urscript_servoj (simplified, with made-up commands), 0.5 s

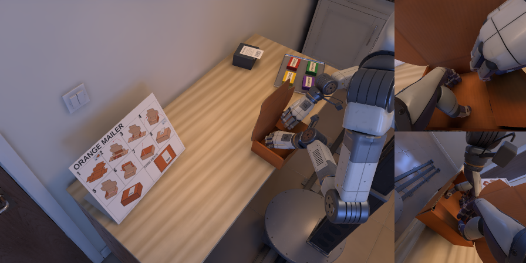R joints -6 35 -50 113 -148 40 134, 284 -39 62, 30 5 -95, 4 100 6, 5, tips 12 49 117, 21 69 125, 4 70 125, -12 70 121, -27 72 109. L joints -21 22 -48 106 140 52 -90, 276 59 20, 11 -27 -96, -97 -26 -4, 68, tips 15 -6 124, 21 -88 125, 4 -89 125, -11 -85 121, -28 -90 109. Torso joints 937. Base. Camera 54 896 1103, 40 -48 -78, -77 -64 0
right: servoj([-0.1041, 0.6087, -0.8750, 1.9717, -2.5915, 0.6949, 2.3357])
right: rq_move(242)
right: set_thumb([0.012, 0.049, 0.117])
right: set_index([0.021, 0.069, 0.125])
right: set_middle([0.004, 0.070, 0.125])
right: set_ring([-0.012, 0.070, 0.121])
right: set_little([-0.027, 0.072, 0.109])
left: servoj([-0.3636, 0.3855, -0.8422, 1.8551, 2.4389, 0.9095, -1.5689])
left: rq_move(75)
left: set_thumb([0.015, -0.006, 0.124])
left: set_index([0.021, -0.088, 0.125])
left: set_middle([0.004, -0.089, 0.125])
left: set_ring([-0.011, -0.085, 0.121])
left: set_little([-0.028, -0.090, 0.109])
set_torso([0.937])
set_base([0.000, 0.000, 0.0000])

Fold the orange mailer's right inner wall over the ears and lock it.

right: servoj([-0.1572, 0.5150, -0.8523, 1.9051, -2.8475, 0.7677, 2.3431])
right: rq_move(109)
right: set_thumb([0.020, -0.002, 0.124])
right: set_middle([0.004, 0.069, 0.125])
left: servoj([-0.3532, 0.3911, -0.8416, 1.8328, 2.5042, 0.8943, -1.5739])
left: rq_move(79)
left: set_middle([0.003, -0.085, 0.125])
left: set_ring([-0.014, -0.087, 0.124])
set_torso([0.935])
set_base([0.000, 0.000, -0.0006])
